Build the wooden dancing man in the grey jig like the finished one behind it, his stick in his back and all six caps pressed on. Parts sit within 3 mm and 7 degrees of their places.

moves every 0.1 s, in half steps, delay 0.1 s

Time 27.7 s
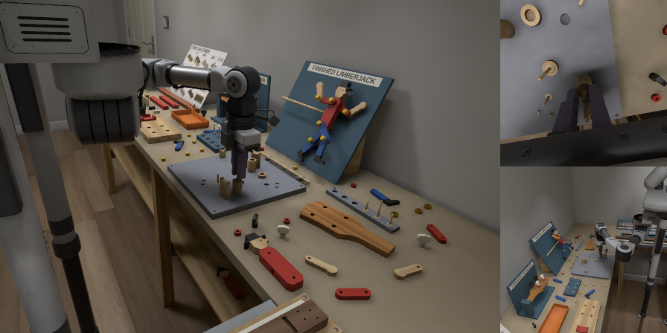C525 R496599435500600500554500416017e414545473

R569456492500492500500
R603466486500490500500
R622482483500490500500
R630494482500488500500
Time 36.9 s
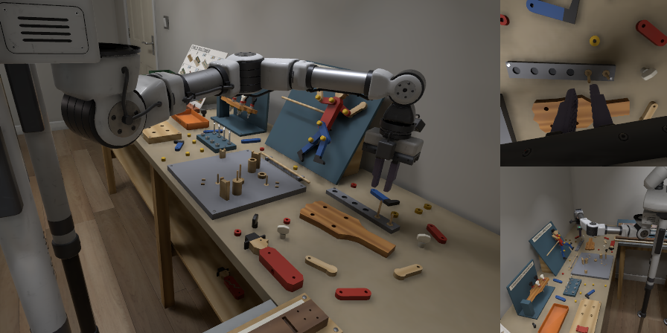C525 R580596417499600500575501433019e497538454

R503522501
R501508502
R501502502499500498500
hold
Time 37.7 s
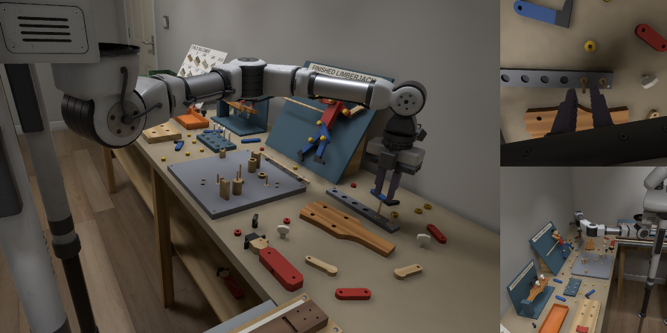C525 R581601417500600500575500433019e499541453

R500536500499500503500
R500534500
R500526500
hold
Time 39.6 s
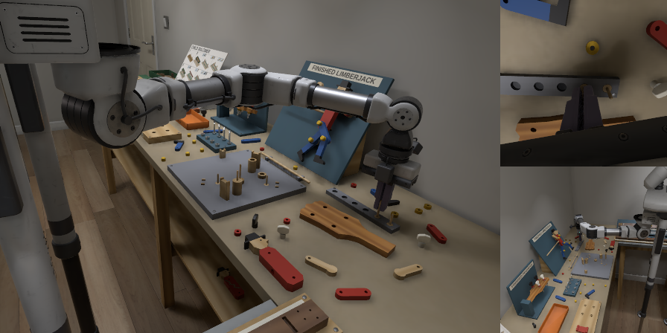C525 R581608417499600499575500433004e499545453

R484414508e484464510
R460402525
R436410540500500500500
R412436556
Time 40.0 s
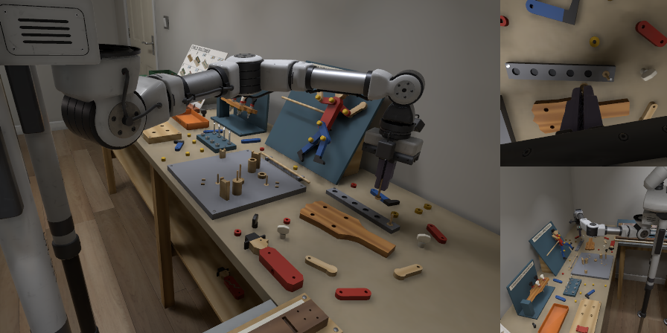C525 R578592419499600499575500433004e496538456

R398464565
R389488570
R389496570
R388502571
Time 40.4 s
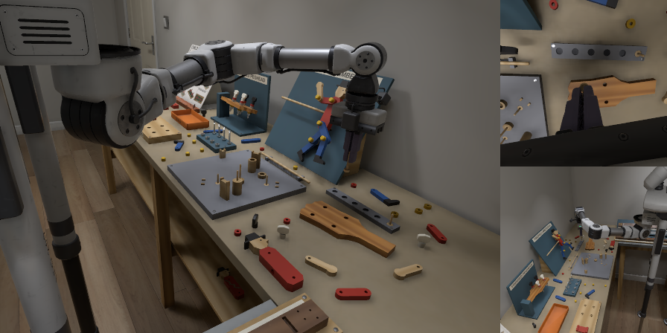C525 R559583431500600499575500433004e476533467

R388502571
R386504572
R388506571
R391518570
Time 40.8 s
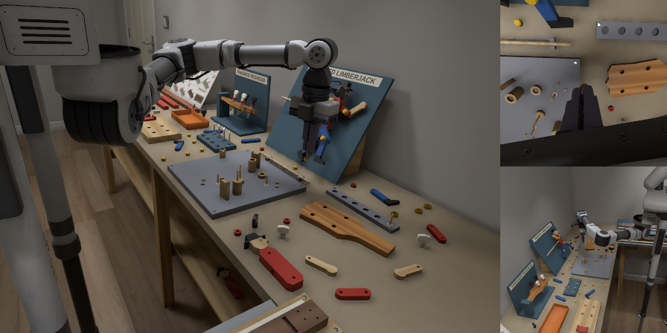C525 R536583445500600499575500433004e451535475

R398536565
R419560553
R445574535
R473568519
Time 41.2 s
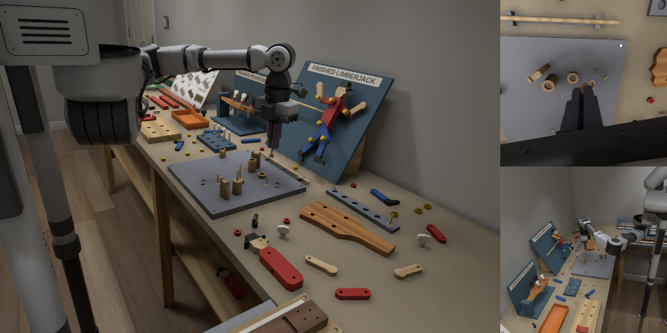C525 R516589458500600499575499433004e428540475

R489548506502500499500
R498522501
R500508500
Re503508503
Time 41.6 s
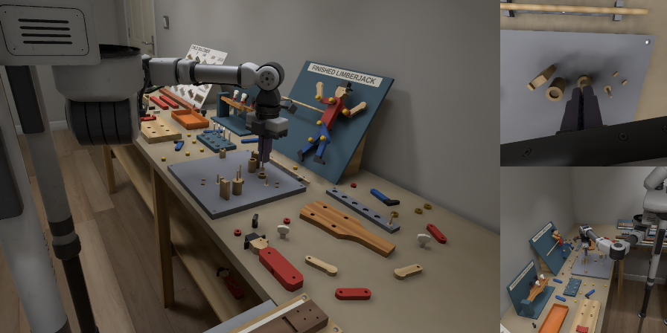C525 R512600460500600500575500433004e423545475

hold
hold
hold
R500508500
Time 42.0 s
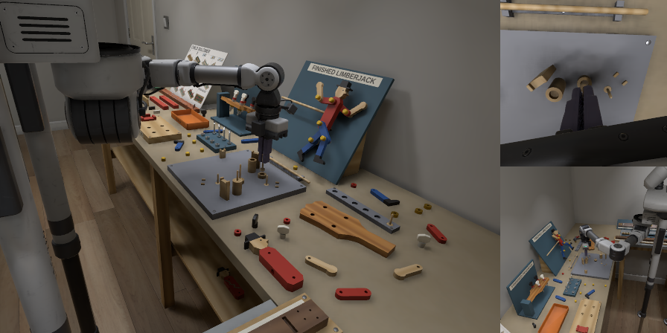C525 R512600460500600500575500433004e424546475

R499518498
R499522498498500501500
R499518498
R500510500
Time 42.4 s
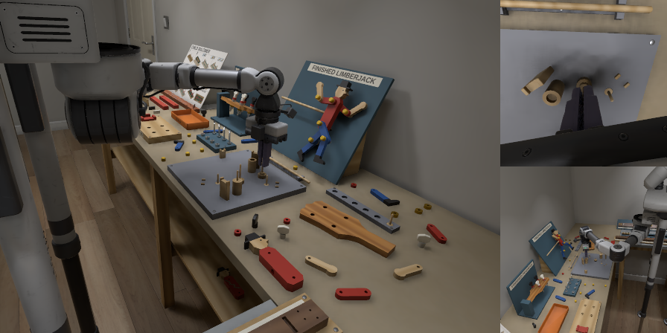C525 R512603460500600499575499433004e424548475

hold
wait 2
R500500500501500502512
hold
hold
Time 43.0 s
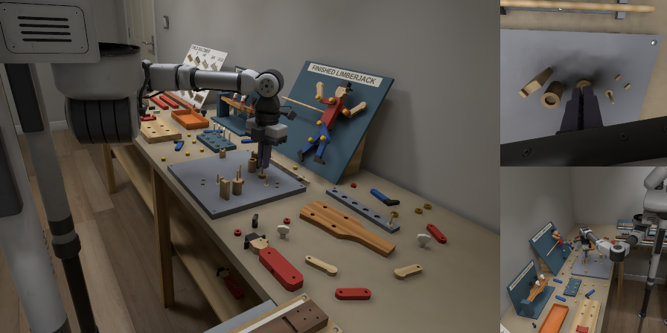C525 R512604460500600499575500433004e424548475

hold
hold
hold
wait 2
R500486500
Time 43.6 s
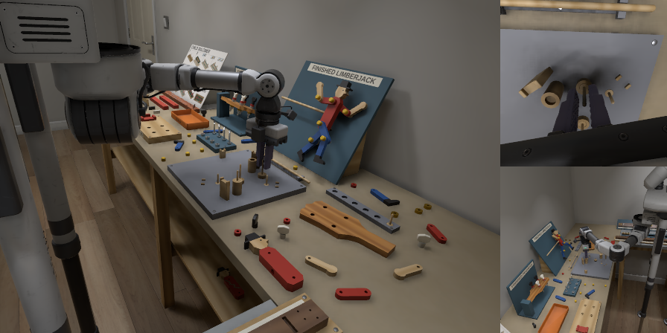C525 R512604460499600499575500433016e424548475

R504470499
R519448487500498500500
R541436472499496498500
R570444453500494500500
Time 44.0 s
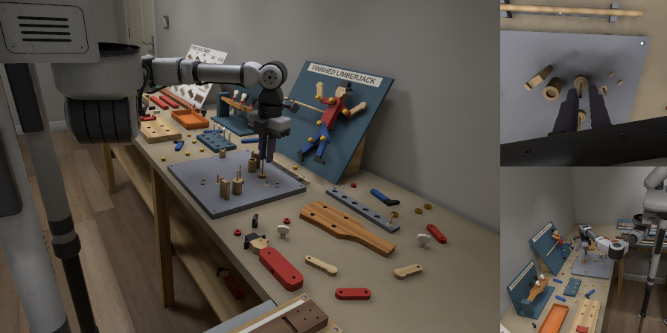C525 R515597458499600499575500434016e426545475

R592462437500492500503
R604482428500490500500
R605494427499488498500
R605500427499488498500
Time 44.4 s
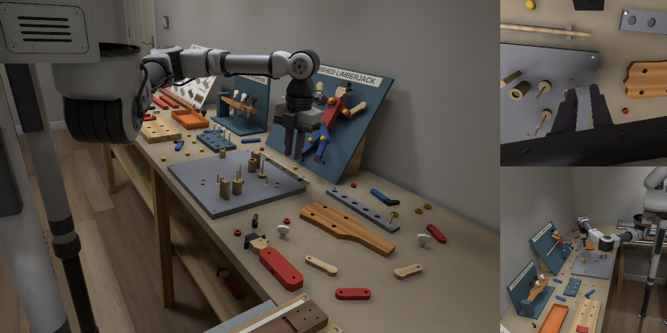C525 R533590446499600499579500439019e445539476

R607500427501488497500
R607498427502490499500
R607498425500490500500
R605500425499490498500
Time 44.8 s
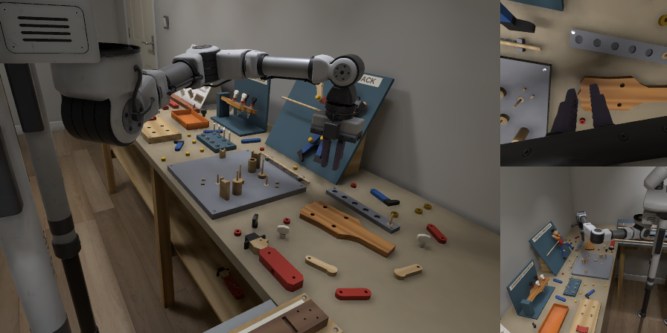C525 R554590431499600500584501445019e470537470

R605502427499490498500
R606510429501490497500
R601524431501490497500
R582550444499490498500
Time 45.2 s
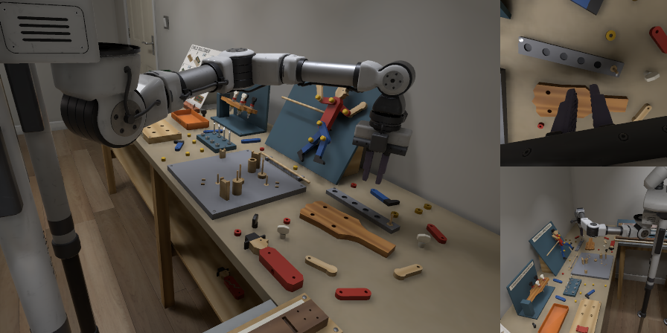C525 R576591417499600500587500451019e492537458

R558566462
R530562483
R513544495
R501522502
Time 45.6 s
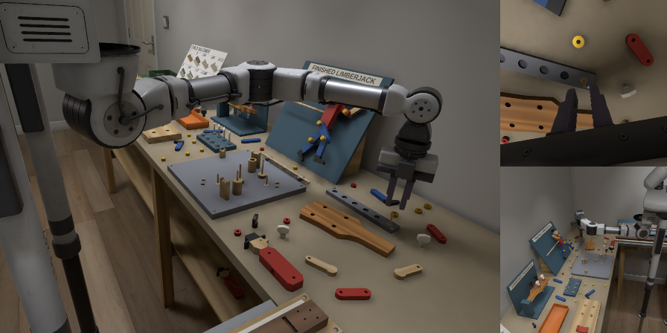C525 R586602410499600499589500454019e504542448

R500508500
hold
R500500500500498500500
hold
hold
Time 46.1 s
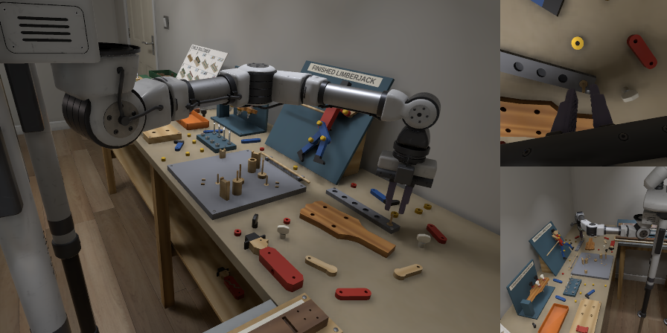C525 R586604410500600499589500455019e504544448

hold
R499512503
R498524501
R498534501501500502500
R500532500
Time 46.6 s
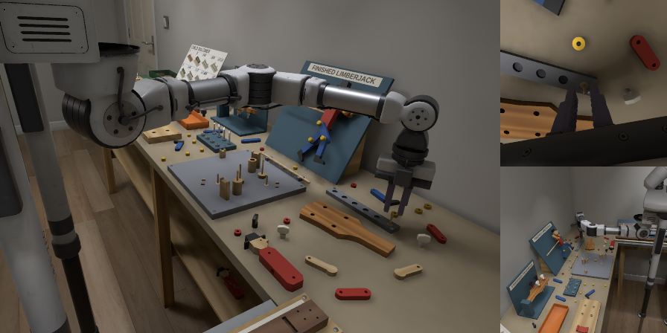C525 R586607410500600499589500455019e504545448

R500520500e504516499
hold
hold
R500500500500500500481
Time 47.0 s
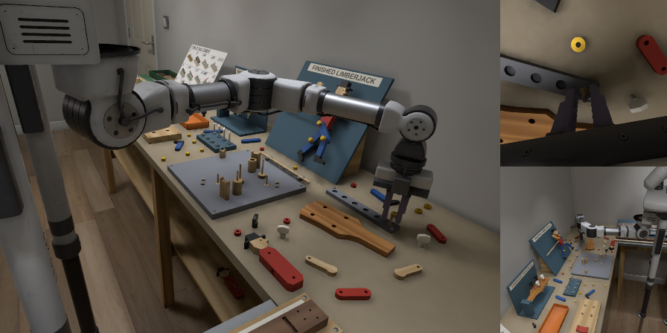C525 R586611410499600500589501455019e505547448

hold
hold
hold
hold
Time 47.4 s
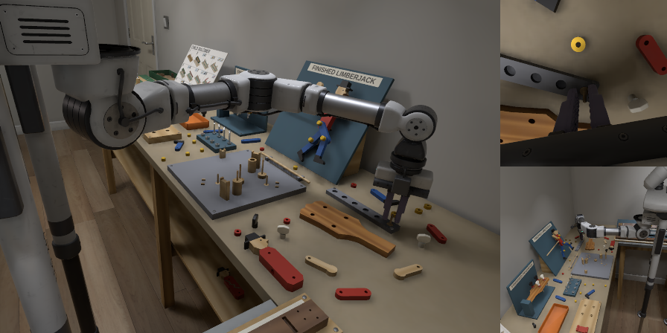C525 R586611410499600500589501455008e505547448

hold
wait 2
R500486500
R498466501
R493436505
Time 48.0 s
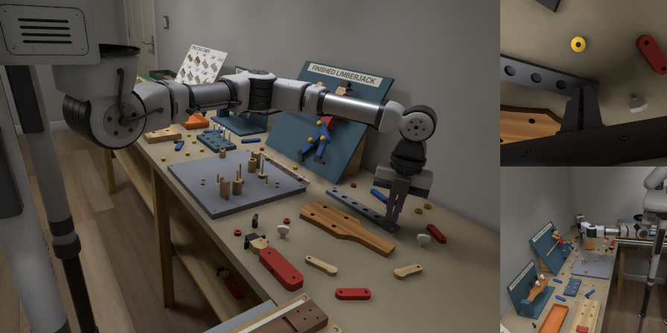C525 R586610410499600500589501455004e505547448

R485412512
R463402528
R437410544
R415438563
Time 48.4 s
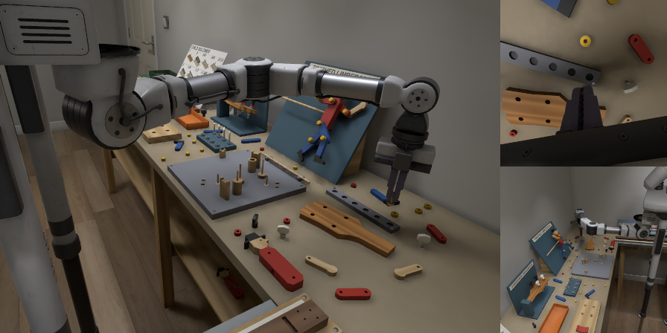C525 R581592414500600500589500455004e498537454

R403466572
R395490579
R393498580
R393502580e384512555
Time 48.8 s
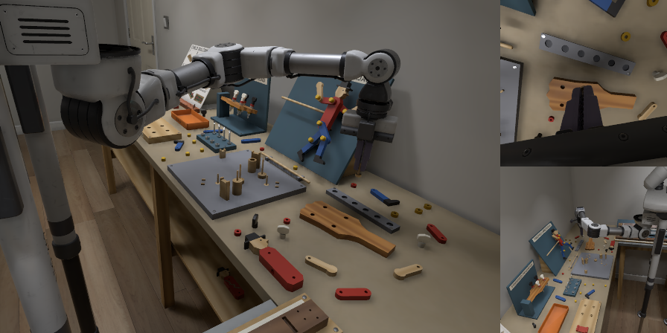C525 R564586426500600500589500455004e483534464

R392502578
R392504578
R393502580
R393500580
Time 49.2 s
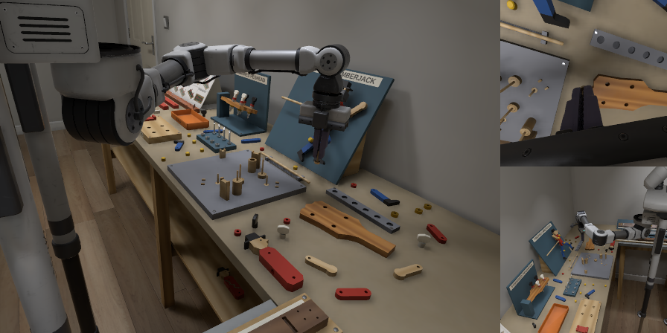C525 R542586441500600500589500455004e459536474

R392502578
R392506578
R396512576
R408526570
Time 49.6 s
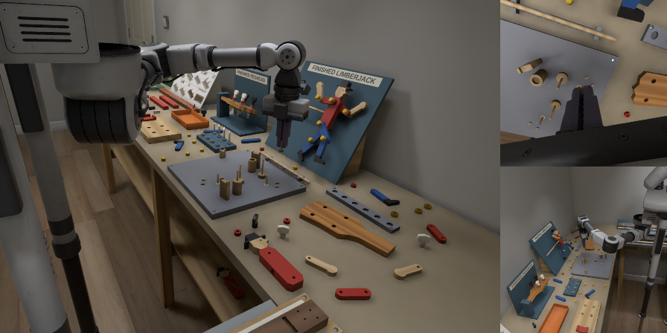C525 R521586457500600500589500455004e433538476

R424540555
R455544534
R480538516
R495522504
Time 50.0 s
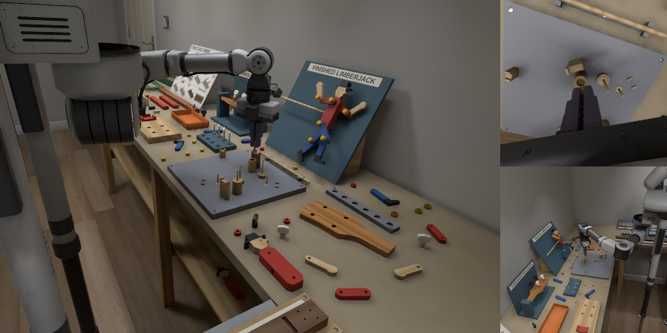C525 R505593468500600499589500455004e416543473

hold
hold
hold
hold
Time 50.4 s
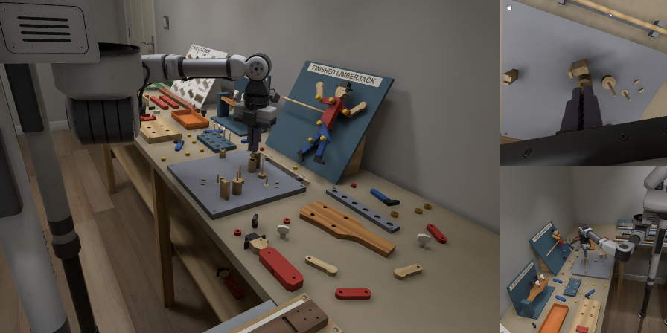C525 R505595468500600499589500455004e415544473

R502500499
hold
R502500499
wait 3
R500510500
R500518500
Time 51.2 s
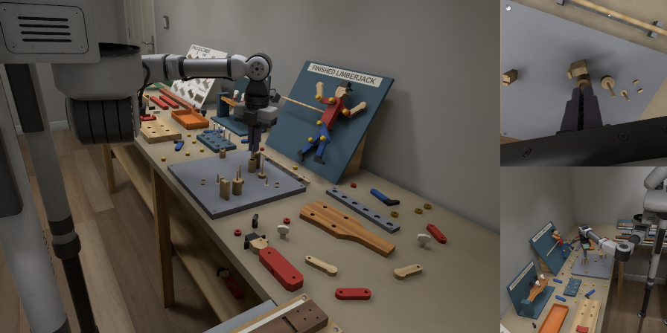C525 R505595468500600500589500455004e415544473

R499522498
R499518498
hold
R500506500
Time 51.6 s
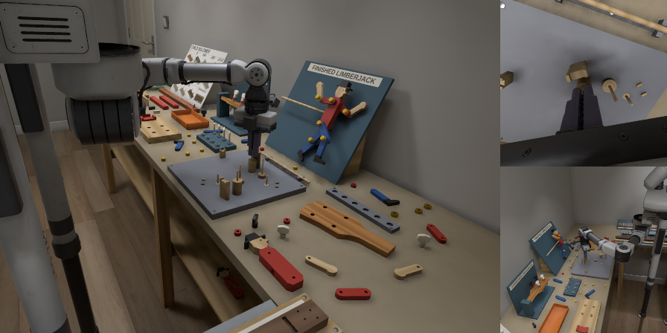C525 R505599468500600500589500455004e415546473

hold
hold
hold
R500500500500500500513
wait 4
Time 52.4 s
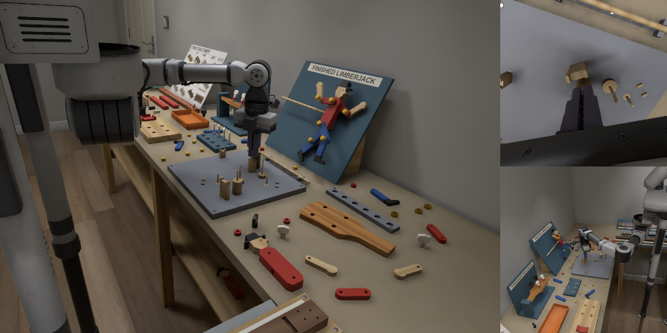C525 R505600468500600500589500455004e415546473

hold
hold
hold
R502484499
R506468493500502500500
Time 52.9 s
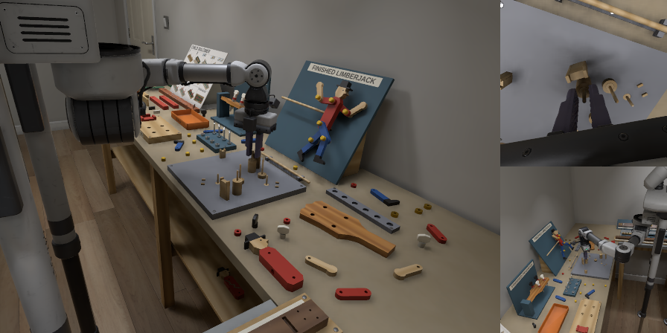C525 R505600468500600499589500455017e415546473

R525456470500508500500
R547456442500514500500e555480512
R569468415500518500500e588488515
R581482400500520500513e607490512
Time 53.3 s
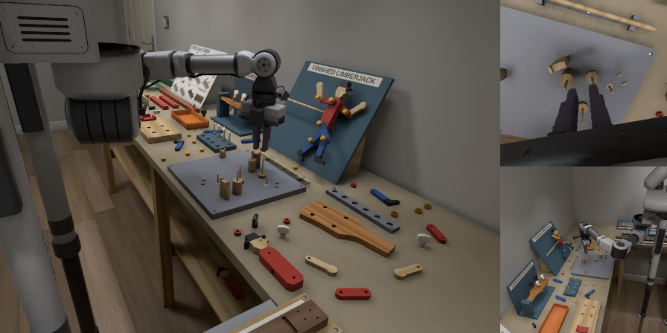C525 R511591461500600500586500449017e421542474

R587494394500522500500
R587498394500524500500
R587500394500524500500
R586500392499522498500
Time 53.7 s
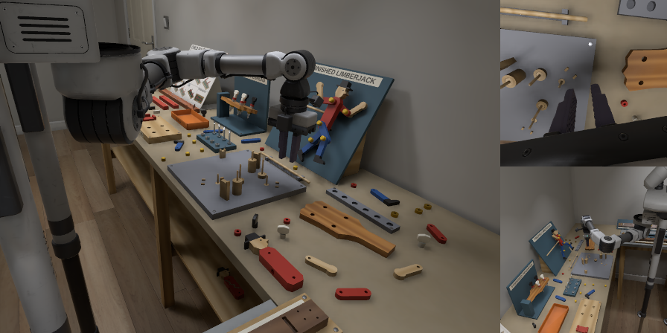C525 R528590440499600500577501437029e444540476

R586500392499522498500
R587500394499522498500
R587500394499524498500
R587500394499524498500
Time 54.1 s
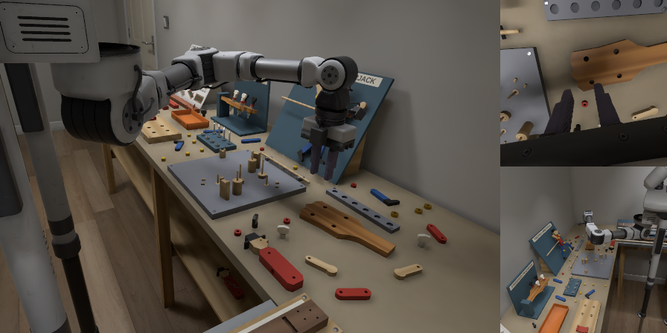C525 R546590418500600500567500425030e469538471

R587498394500522500500
R587498394500522500500
R587500394499522498500
R585504394499524498500
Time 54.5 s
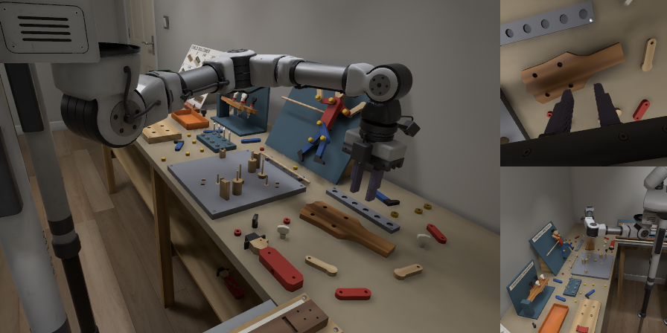C525 R564590397499600500554501416030e493537458

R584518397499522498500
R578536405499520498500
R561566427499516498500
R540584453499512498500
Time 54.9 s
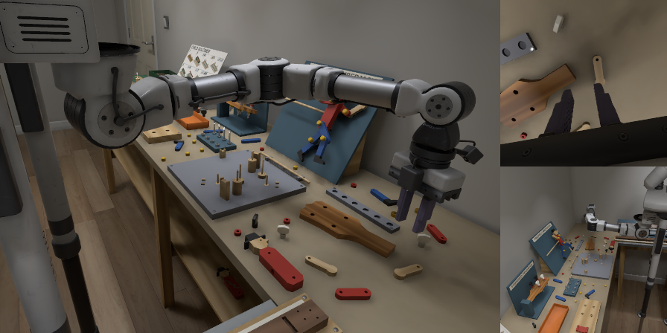C525 R580595377499600500541500409030e511539439

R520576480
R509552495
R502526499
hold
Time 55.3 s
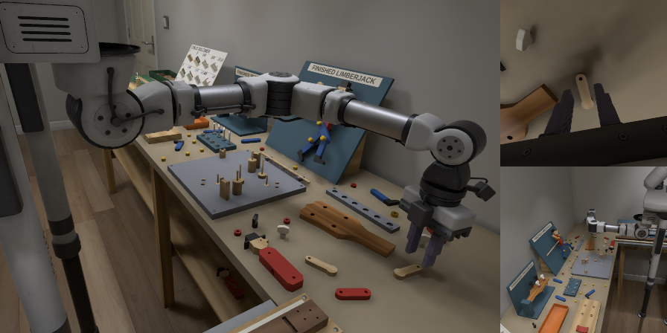C525 R584608373500600500537500407030e516546433

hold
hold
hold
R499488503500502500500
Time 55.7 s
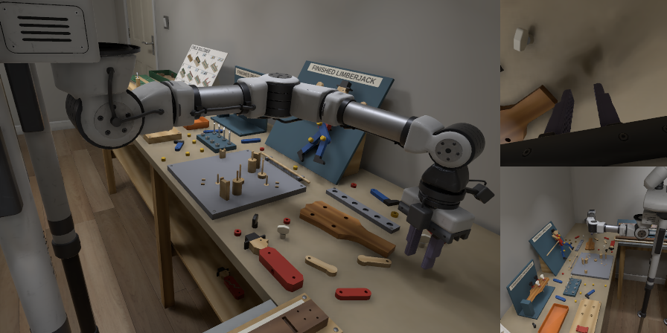C525 R583608373500600500537500407030e516546433

R492476503500508500500
R471478508500528500500e487494522
R450488514500548500500e476504539
R437500521500560500500
